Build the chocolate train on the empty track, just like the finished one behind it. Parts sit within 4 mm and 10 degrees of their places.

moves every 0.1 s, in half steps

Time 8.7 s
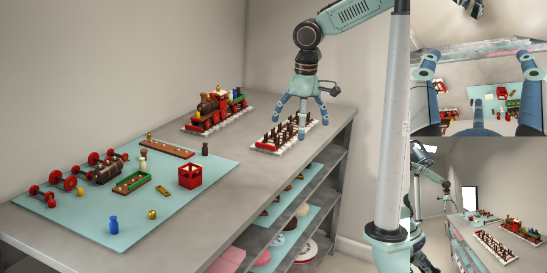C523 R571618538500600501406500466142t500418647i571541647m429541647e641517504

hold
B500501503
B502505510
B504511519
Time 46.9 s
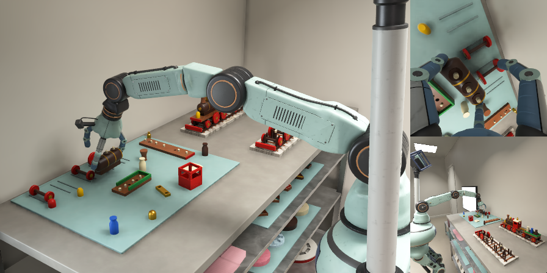C523 R420654568464591521503478598107t500432647i541524648m442536646e520586515

Rt501513501m514483501
R502498499t501511501i502501500m512484501
Rt501509501i504503500m509486501
Rt501508501i506504500m507488501
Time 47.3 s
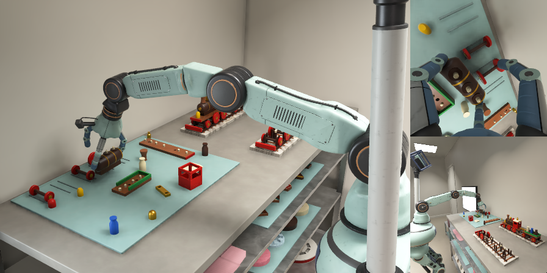C523 R420653567464591521503478598108t500431646i542524648m441535646e520586515

Rt501507501i506504500m507489501
Rt501510501i501501500m511487501
R500496500t501514502i495497500m516485502
R501484497t501515502i494496500
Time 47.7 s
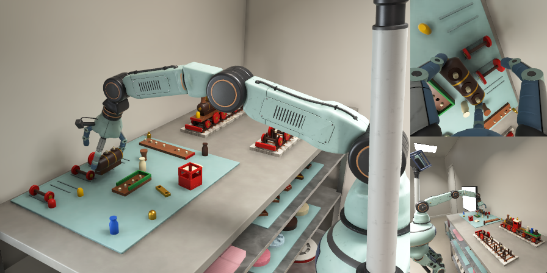C523 R420653567464591521503478598111t500431646i545526648m440535646e520586515

R505474492499502498500t501514502
R516472476500508496500t501514501m515484501
R529480459500514493500
R544494438502520492500
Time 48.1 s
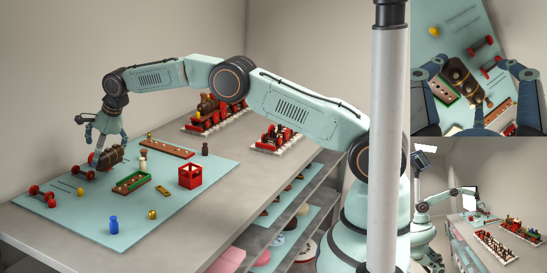C523 R424649563467592523508478597107t500431647i541524648m442536646e522577512

R553508422503524493500t501512501i501501500m513484501
R559512414504522495500t501510501i503502500m510485501
R563514412503520498500t501508501i505503500m508487501
R564516413504518502500t501507501i506503500m507489501
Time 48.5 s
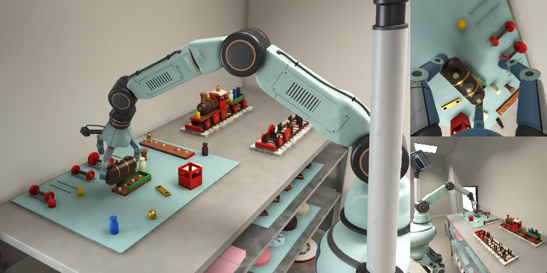C523 R436651545474591531523475594109t500431646i543525648m441535646e528558501

R562516414503516505500t501510501i502501500m510487501
R556514423499512506500t501514502i496498500m515485502
R547512435496508505500t501515502i494497500
R533516458498506504500t501514502m516484502
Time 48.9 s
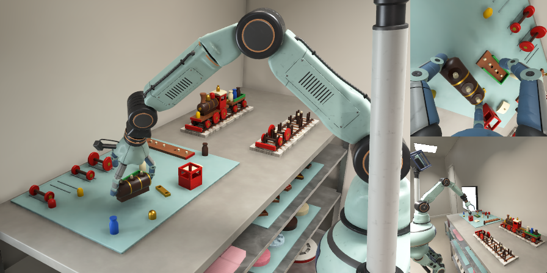C523 R448655528472590534532476591109t500431646i543525648m441535646e534547493

R517518478t501514501
R506512491497500499500
R502502499497500499500t501513501m514484501
Rt501512501i502501500m513484501
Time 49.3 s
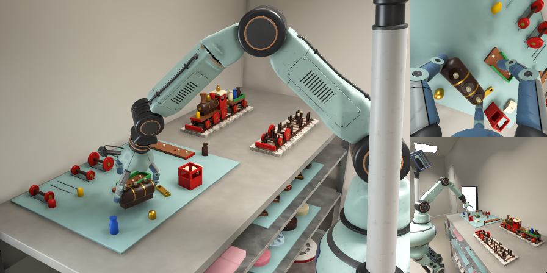C523 R450657525471590533534477591107t500431646i541524648m441535647e535546492

R500498500t501510501i503502500m511486501
Rt501509501i505503500m508487501
Rt501508501i505503500m508488501
Rt501511501i501500500m511486501
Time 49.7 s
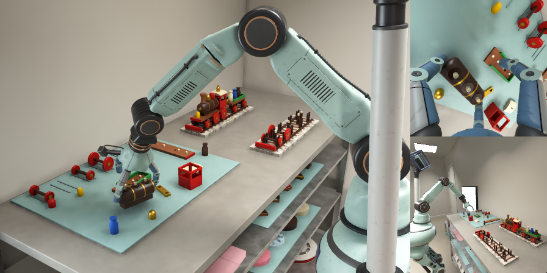C523 R450657525471590533534477591111t500430646i545526648m440535646e535546492

Rt501514502i496498500m515485502
R502500499t501515502i495497500m516485502
R500506500t501514502
R500512500t501514501m515484501
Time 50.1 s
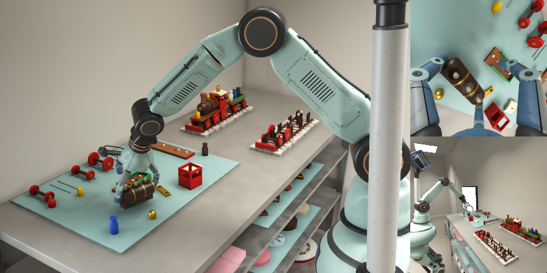C523 R450658525471590533534477591107t500431647i541524648m441535647e534547492

R500514500t501513501
R500516500t501513501i501500500m513484501
R500514500501500502500t501511501i502501500m512484501
R500512500t501510501i504502500m510486501
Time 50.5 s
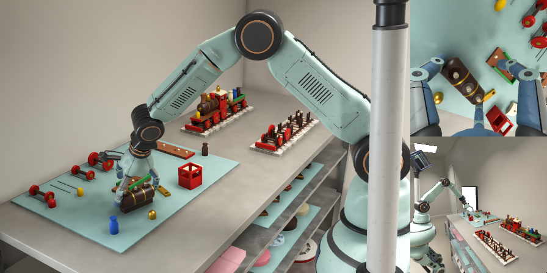C523 R450661525471590534534477591107t500431646i541524648m441535647e533548492

Rt501509501i504503500m508487501
Rt501510501i503502500m509487501
Rt501513502i499499500m512485501
Rt501514502i496498500m514484501
R501502502t501511502i497498500m512489502
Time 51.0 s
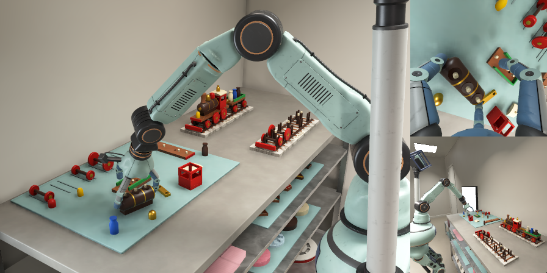C523 R450662525471589534534477591109t500431646i542525648m441535646e532549492

Rt500503501i500501500m504496501
Rt500499500i504502500m499500500
Rt500496499i506503500m496501500
Rt500495499i507504500m495501500
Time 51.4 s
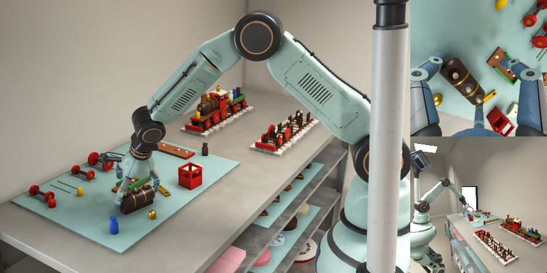C523 R450662526471589534534477591115t500428646i546527648m439537646e532549492

Rt500491499i519511499m488504500
Rt500496500m492503500
Rt500500501m498500500
Rt500504501m505497500
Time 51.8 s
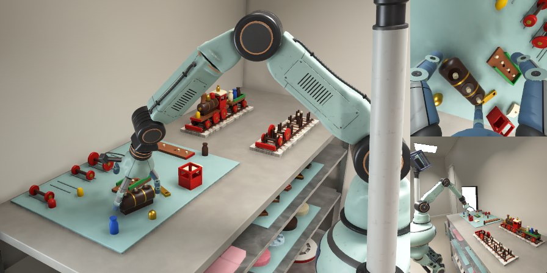C523 R450662526471589534534477591135t500424646i563537647m433539647e532549492

Ri502501499
Rm503499500
hold
R499498498
R499496498
R500496500
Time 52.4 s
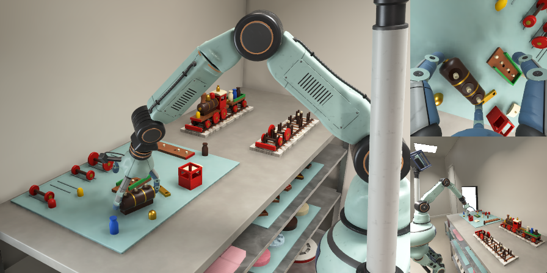C523 R450662525471589534534477591133t500425646i564537647m435538647e532549492

R500496500
R500496500
hold
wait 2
R500498500
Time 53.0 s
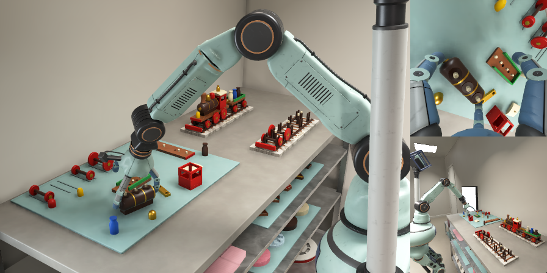C523 R450661525471589534534477591133t500425646i564537647m435538647e533548492

R500494500
R500490500
R500486500
R498484501
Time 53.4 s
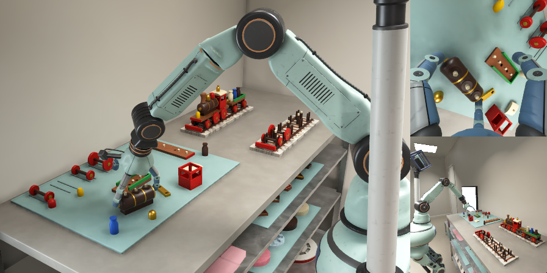C523 R450659525471589534534477591133t500425646i564537647m435538647e534547492

R499482503
R499480506
R495476508501500497500t500506500i495497500m505497500
R493478511t500512500i489494500m510494500
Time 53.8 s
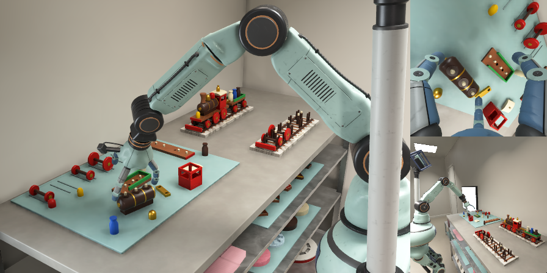C523 R450655526471590534534476591131t500427646i563537647m436537647e535546492

R492480517i490494500m510494500
R490484522501500497500t500508500i490494500m510494500
R488490526501498497500t500505500i490494500m510494500
R485496528501498497500t500504500i490494500m510494500
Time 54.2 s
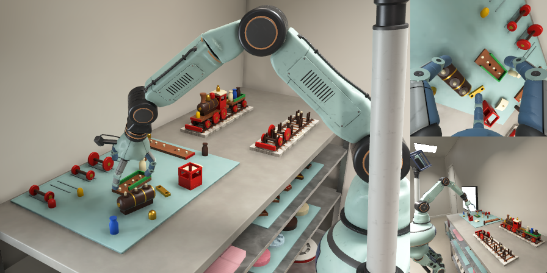C523 R448651531473590534533475591103t500439646i550529647m449530647e535547493

R484500531501498497500t500506500i490494500m510494500
R484504536499498498500t500508500i490494500m510494500
R483504537499496498500t500509500i490494500m510494500
R482504535499496498500t500509500i490494500m510494500
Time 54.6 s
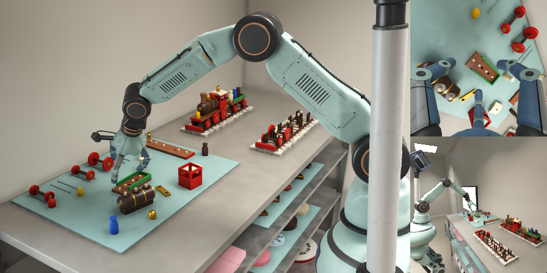C523 R444652538474591533530475592079t500447646i539522647m461523647e532551497

R483504537499496498500t500508500i490494500m510494500
R484504536501496497500t500512500i490494500m510494500
R483504537499496498500t500512500i489494500m511494500
R483504534500496500500t500512500i489494500m511494500
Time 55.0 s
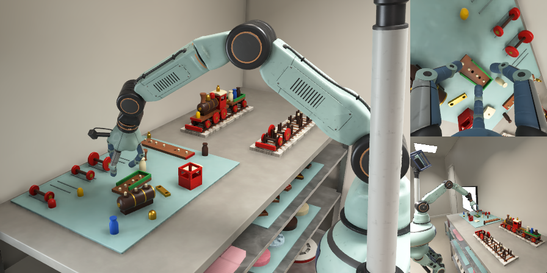C523 R440653546475591531527476593052t500460647i527515647m473516647e529556501

R482504535500496500500t500512500i495497500m506497500
R483504537500494500500t500512500i495497500m505497500
R484504536498494501500t500511500m503498500
R483504537498494501500t500502499i494496498m506496498
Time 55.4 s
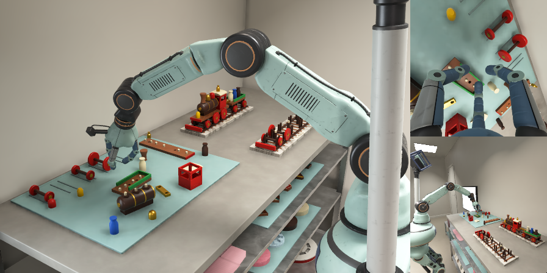C523 R436653554474592530524476594032t500474647i520511647m480512647e527562505

R483504537498494501500t500504500i499499500m501499500
R483504537499494503500t500503499i496498498m504498498
R484504536499494503500t500508498i492496497m508496497
R484504536501494502500t500501500i499500500m501500500
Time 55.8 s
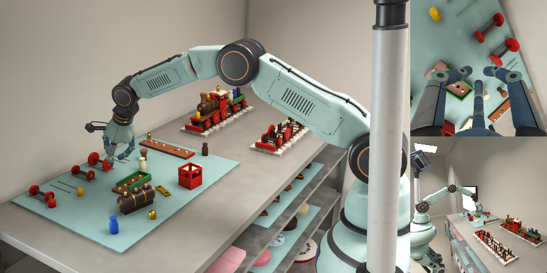C523 R433654562471592528519477595021t500479645i515509645m485509645e525568510

R482504535501492502500i504502502m497502502
R483506534499492503500
R486504535500494504500t500499501
R486502530500494504500
